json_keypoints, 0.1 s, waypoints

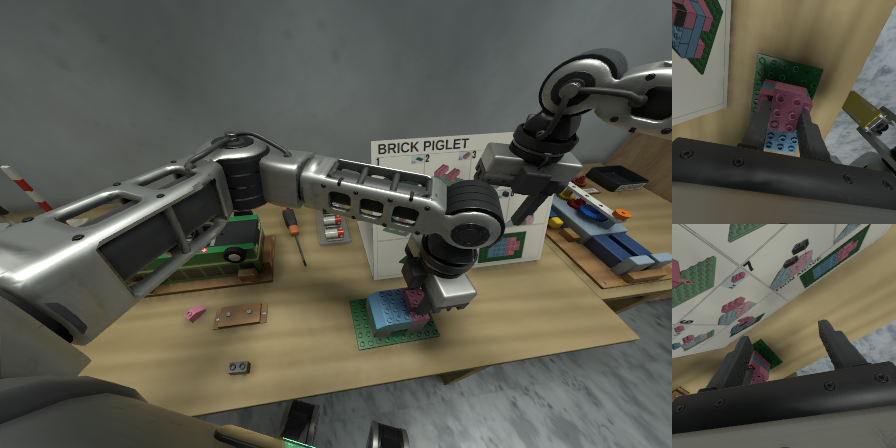R 470 -199 181, 0 -1 -100, -4 -100 1, 78. L 327 -89 82, 0 0 -100, -93 -36 0, 31. Base. Head 12 46. Camera 118 17 466, 67 15 -72, 21 -98 0
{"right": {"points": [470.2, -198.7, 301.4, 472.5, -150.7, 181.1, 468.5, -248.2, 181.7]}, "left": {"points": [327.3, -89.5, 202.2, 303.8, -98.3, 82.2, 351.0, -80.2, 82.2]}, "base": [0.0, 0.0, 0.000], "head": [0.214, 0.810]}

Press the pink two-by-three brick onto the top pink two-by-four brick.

{"right": {"points": [469.8, -197.8, 301.8, 472.3, -149.8, 181.5, 467.6, -247.3, 182.2]}, "left": {"points": [327.1, -89.1, 202.1, 308.4, -96.6, 82.1, 346.4, -82.1, 82.2]}, "base": [0.2, 0.0, 0.000], "head": [0.221, 0.807]}
